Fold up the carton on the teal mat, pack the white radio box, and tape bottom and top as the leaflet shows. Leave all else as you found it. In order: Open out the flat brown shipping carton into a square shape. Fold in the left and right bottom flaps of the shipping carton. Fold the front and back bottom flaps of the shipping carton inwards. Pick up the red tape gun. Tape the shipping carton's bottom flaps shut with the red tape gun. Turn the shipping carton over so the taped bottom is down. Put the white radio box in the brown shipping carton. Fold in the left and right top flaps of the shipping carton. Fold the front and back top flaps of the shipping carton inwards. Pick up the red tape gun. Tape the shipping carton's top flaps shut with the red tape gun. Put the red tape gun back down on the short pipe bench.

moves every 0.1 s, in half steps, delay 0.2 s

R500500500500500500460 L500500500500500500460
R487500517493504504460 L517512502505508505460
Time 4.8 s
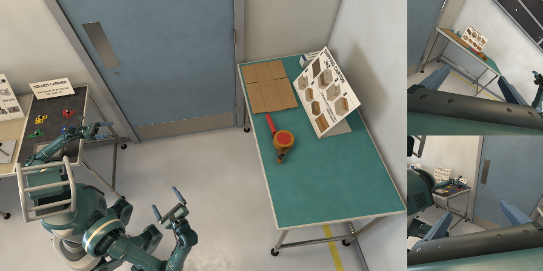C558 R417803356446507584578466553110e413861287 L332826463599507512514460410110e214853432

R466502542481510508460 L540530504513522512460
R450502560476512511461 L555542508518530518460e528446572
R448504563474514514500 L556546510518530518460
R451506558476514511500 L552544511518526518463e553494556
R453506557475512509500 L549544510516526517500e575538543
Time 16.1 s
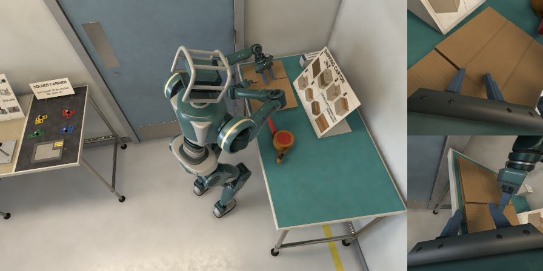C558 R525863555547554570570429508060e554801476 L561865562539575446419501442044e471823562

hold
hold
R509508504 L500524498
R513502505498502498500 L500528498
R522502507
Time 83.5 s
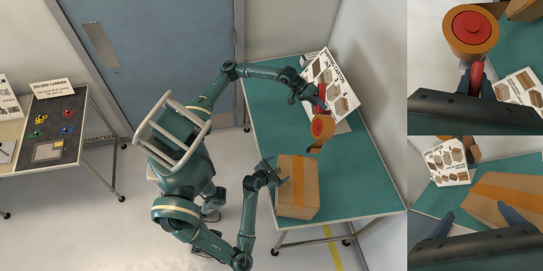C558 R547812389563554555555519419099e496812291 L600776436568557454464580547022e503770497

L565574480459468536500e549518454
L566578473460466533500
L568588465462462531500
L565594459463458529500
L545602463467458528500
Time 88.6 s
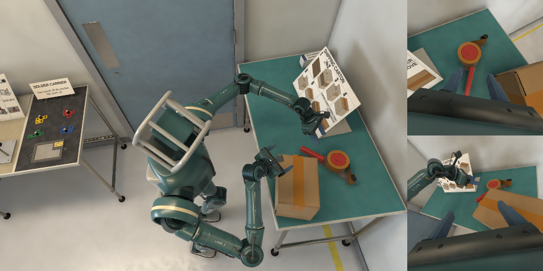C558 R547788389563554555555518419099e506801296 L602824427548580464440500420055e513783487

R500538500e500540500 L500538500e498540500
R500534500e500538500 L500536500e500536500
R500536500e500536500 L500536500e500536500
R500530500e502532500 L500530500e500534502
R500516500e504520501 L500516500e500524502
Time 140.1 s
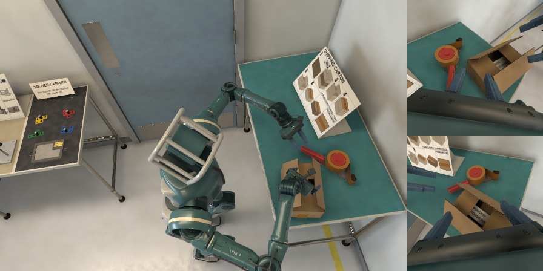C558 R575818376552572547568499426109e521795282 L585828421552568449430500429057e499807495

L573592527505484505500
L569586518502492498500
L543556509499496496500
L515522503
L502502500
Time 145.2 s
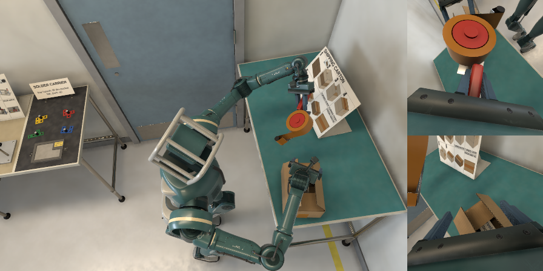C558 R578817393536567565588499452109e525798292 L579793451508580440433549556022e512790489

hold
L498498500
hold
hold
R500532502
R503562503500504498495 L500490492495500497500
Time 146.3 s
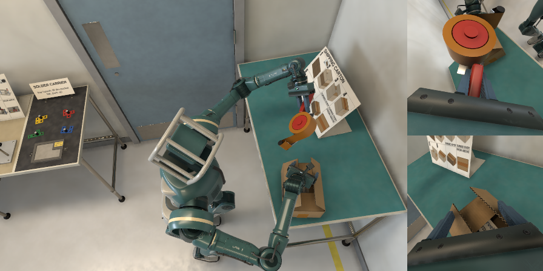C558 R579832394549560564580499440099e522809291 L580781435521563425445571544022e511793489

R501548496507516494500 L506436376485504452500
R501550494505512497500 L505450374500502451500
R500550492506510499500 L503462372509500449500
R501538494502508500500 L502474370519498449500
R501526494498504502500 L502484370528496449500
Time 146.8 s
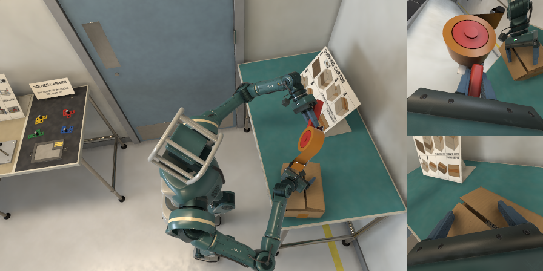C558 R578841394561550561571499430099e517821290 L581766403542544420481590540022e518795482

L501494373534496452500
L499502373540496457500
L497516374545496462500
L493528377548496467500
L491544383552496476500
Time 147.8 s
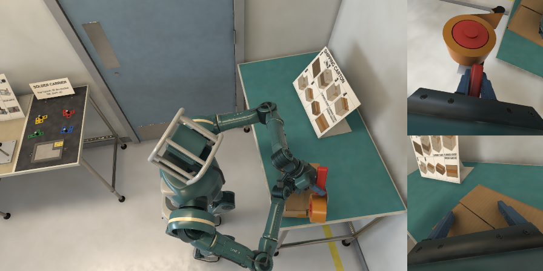C558 R578842393563549561570499429099e516823291 L577783341572563471515527595022e536771429

L490548447535494502500
L496514482
L503498503
hold
R502514498 L502498500500498500500
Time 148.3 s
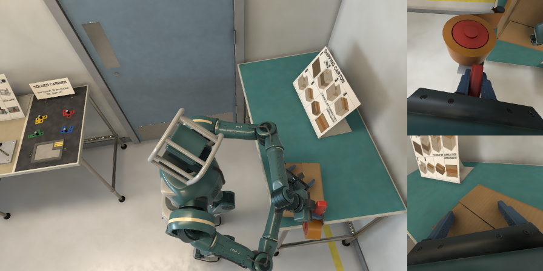C558 R578842393562549561570499429099e516823290 L575794329571570492510501599022e532769408

hold
R502518498 L502518502502498500500
R502524498 L507552505504498499500e506528501
R502528498 L508576507504498499500e510544500
L508580510504498499500
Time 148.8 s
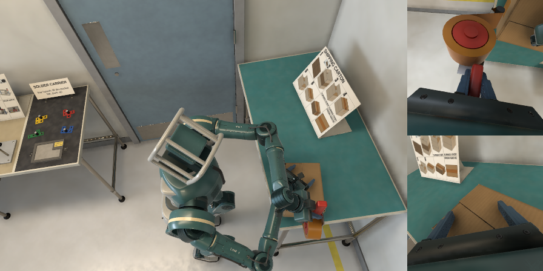C558 R578842393563549561570499429099e516823291 L575799329572569494509499600022e533771407

L508560517502498502500
L506528525
L503506530500500500500
L503500532
L504500526
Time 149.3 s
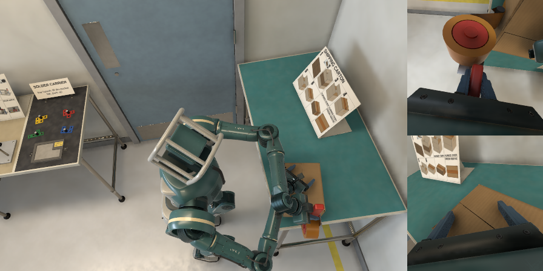C558 R578842394563548562570500429099e515824291 L576812335572569495508499600022e535778412

L504500520508498500500
hold
hold
L503476514510500500500
L503452516508500500500
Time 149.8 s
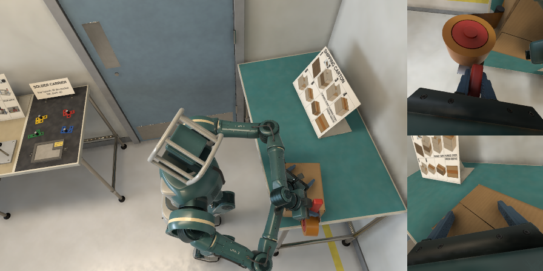C558 R578842393563548562570500429099e515824291 L577812336572569493508502600022e536778415

L504440518506500501500
L506444519506500501500
L507450523506498499500
L506462529506498499500
L505480542500500500500
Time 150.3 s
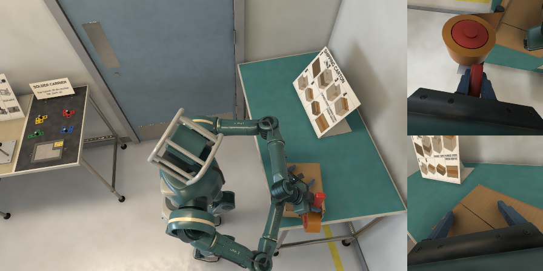C558 R578842393563548562570500429099e515824291 L577797339572569492507504600022e536772418

L507494552494500501500
L505506540490500500500
L503516522
L502514508
Le503516503
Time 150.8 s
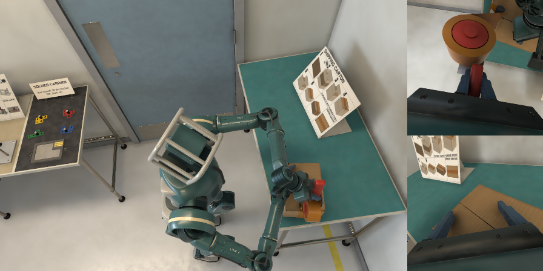C558 R578842394563548561570500429099e515824291 L577796348572569489508508599022e537772429

L504516501501500504500
hold
R497522495
R474500493496504509500 L503514503
R444478490499506513500e499492484 L503512503
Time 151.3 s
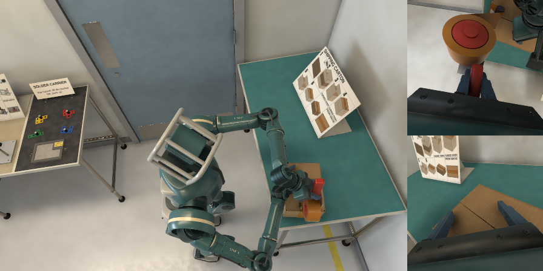C558 R578842393563548561570500429099e515824290 L577796349572568488508509599022e537774429

R419470485508508517500e488500474 L503510505
R407478479512510518500 L503508512498500502500
R413498478510510518500 L505508552486500503500
R433514484507508515500 L509508598474498504500
R461530492504504509500 L511510627470498503500
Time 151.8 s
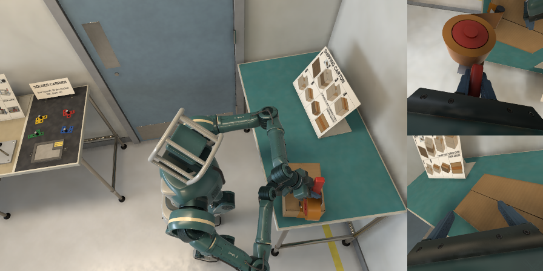C558 R558838389560553560564514424099e511827284 L578796353571568485508513599022e537775435

R487538497 L512514628468500503500
R498534498 L511518625470500504500
R498534498 L511520625472498504500
L512522620474498502500
R500532498501502512500 L513524616476500503500
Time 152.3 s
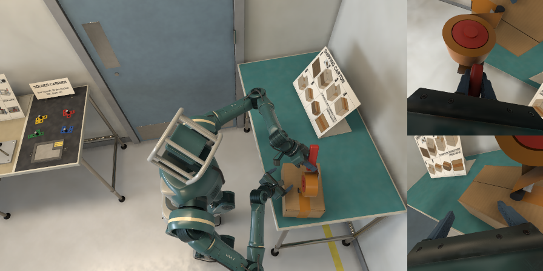C558 R553840388562551560563515424098e507831283 L580798385570563465507543590022e525787474

R500532498501502514500 L512524612480500502500
L512526612482498502500
L512528610482498502500
L511530608482500502500
L511532608482500504500
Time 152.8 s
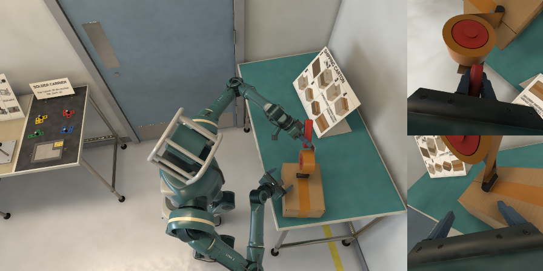C558 R553840388562550560563514424098e507831283 L582802414569553450506564577022e499793497

L510530602486500503500
L510524582492498502500
L508516556
L509512539504500501500
L507508533
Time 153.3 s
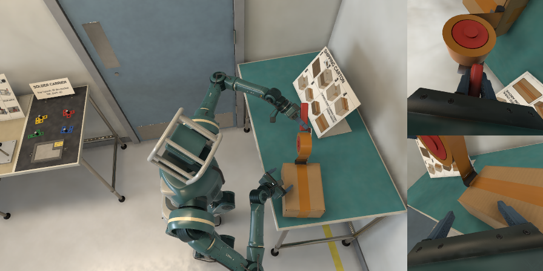C558 R553840388562550560563514424098e507831283 L584808437568548444505573568022e483792505

L506510525494500499500
L503522516492498500500
L503522497
L500510482494500501500
L500504473
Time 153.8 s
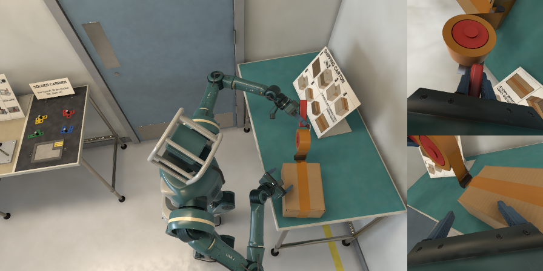C558 R553840388562550560563514423098e507831283 L585811441568546443505575566022e480792505

L501504477496500499500
L501502485496500499500
hold
hold
L502514491
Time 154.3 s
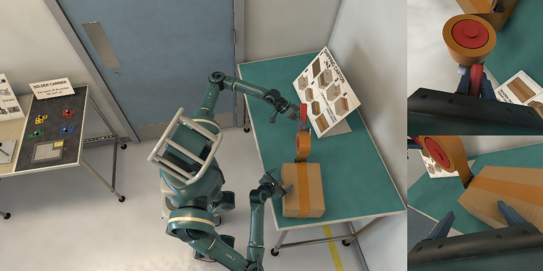C558 R553840388562551560563514423098e507831283 L584812438569546443505575566022e481792505

L502530489
L501538487
L499532486494502501500
L500510480502502502500
L500490471513502501500
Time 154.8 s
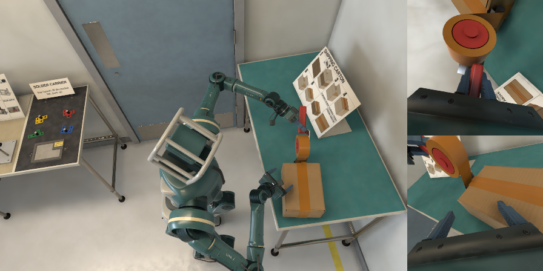C558 R553840388562551560563514423098e507831283 L584819437569546444505574567022e481793505

L500476463518502500500
L499474459522502499500
L498476455522502499500e542498485
L499478457520502498500e545496480
L499486467510502498500e528496488
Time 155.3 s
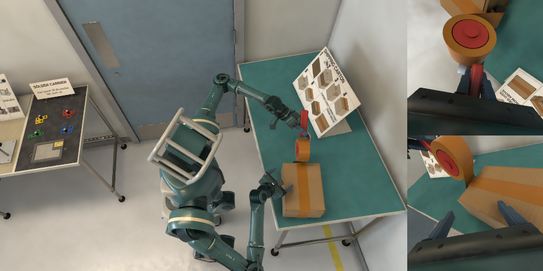C558 R553840388562550560563514423098e507831283 L584814429569558455505557582022e490794502

hold
hold
hold
R500486492501500514500e513474495 L498470535489498505500
R504446481499500513500e526448488 L488440574484494512500
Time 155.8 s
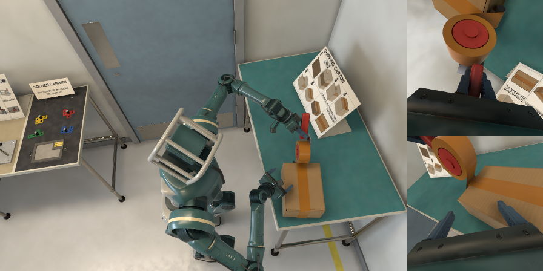C558 R553840388562551560563514423098e507831283 L583813426569560460506550586022e494793501

R516422453493496506500e521430465 L466420587478484523500
R525432427486490501500 L443422568473474535500
R533442409484488500500 L446448563471468543500
R535448406483488498500 L462486570471466545500
R535450408481488496500 L481528580473464545500
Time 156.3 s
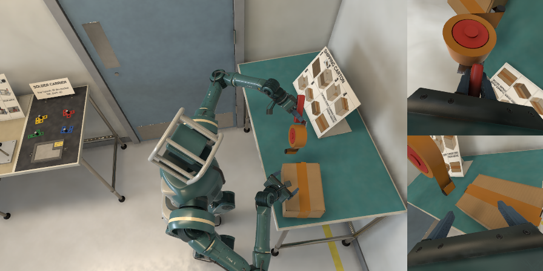C558 R558826374557558558566509426099e509815272 L574797444560569458478564574022e483787505

R533452415483490496500 L493556588475464546500
R519470445489494498500 L501578588476464548500
L504590583475464546500
R502500500 L501594569475464544500
L493596553475464544500
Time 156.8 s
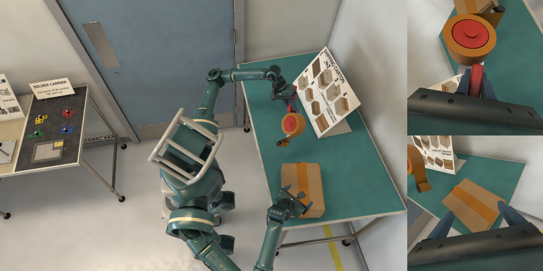C558 R564817357554564555571499430099e504804262 L573812466541581458432557545022e480788506

L482590531473466543500
L472590512468466542500
R498502500 L464586496466466540500
L459584480465466538500
L455582471465468538500
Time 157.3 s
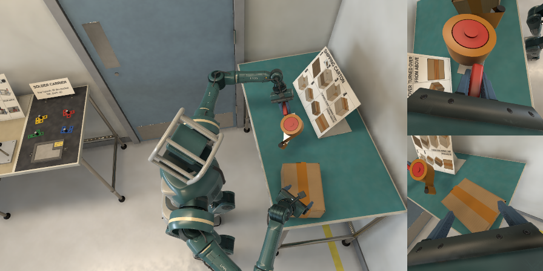C558 R565816357554564555571499430099e504804262 L567837473523582447405530506022e480791506

L454582467467470536500
L466584477475476526500
L479582486483484516500
L490568492492494508500
L497546497
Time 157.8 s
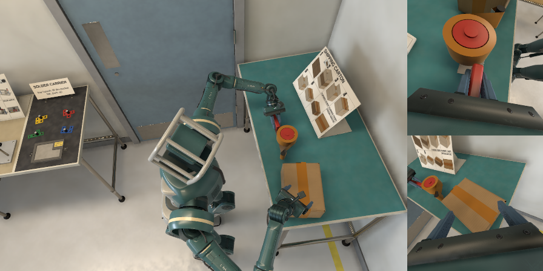C558 R564817357554564555571499430099e504804262 L558860467516573433402501478022e478794506

L500522498
L500508500500500498533
hold
hold
hold
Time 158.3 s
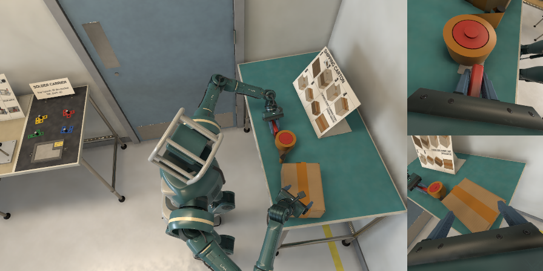C558 R564817357554564555571499430099e504804262 L558866466515572433403500478034e480797505

hold
hold
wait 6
L502500500
hold
hold
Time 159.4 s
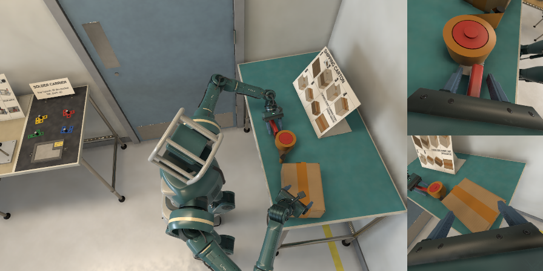C558 R564817357554564555571499430099e504804262 L558866466515572432403500478055e480797505

hold
L498466509
L496434517
L495420522
L495422515500500500533
L500418502
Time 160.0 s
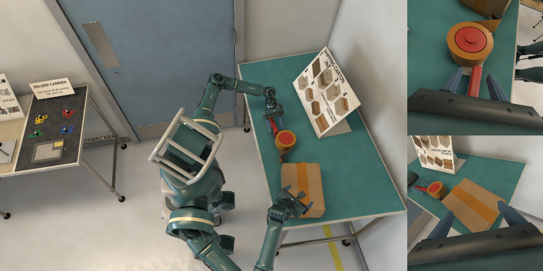C558 R564817357554564555571499430099e504804262 L557858469516572433403500478055e477793506

L505410485502498500500
L510408461498492498500
L512406444491484496500
L512406434482476494500
L508410435476474493500
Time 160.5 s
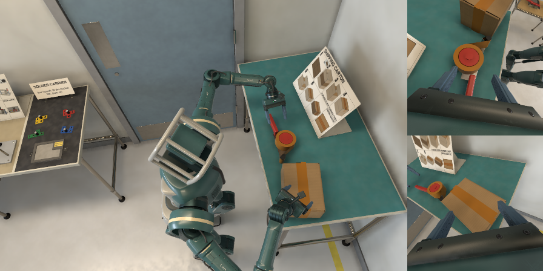C558 R564817357554564555571499430099e504804262 L558834465519572433404501473087e472788507

L503442458483482496500
L501478485491494498500
hold
hold
hold
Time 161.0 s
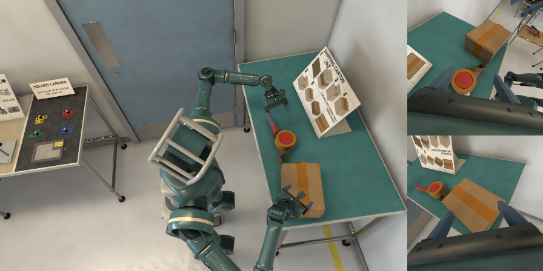C558 R564817357554564555571499430099e504804262 L559819454532562428409500460088e468786508

L500502500
hold
L502502500
hold
hold
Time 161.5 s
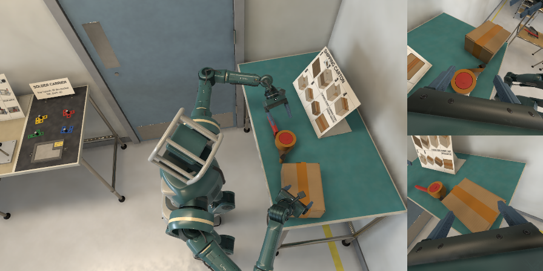C558 R564817357554564555571499430099e504804262 L560820454532562428408500460088e468786508

hold
hold
hold
hold
hold
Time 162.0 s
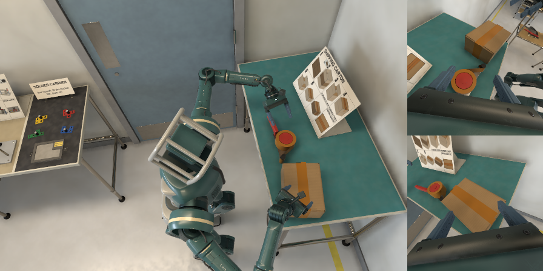C558 R564817357554564555571499430099e504804262 L560820454532562428408500460088e469786508

hold
hold
hold
hold
hold
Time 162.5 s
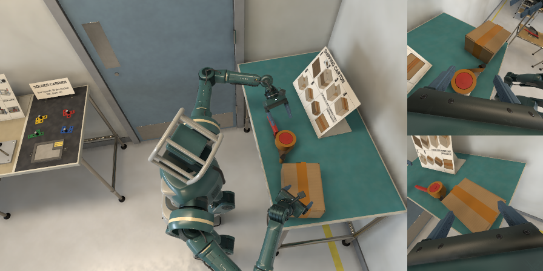C558 R564817357554564555571499430099e504804262 L560820454532562428408500460088e469786508

done
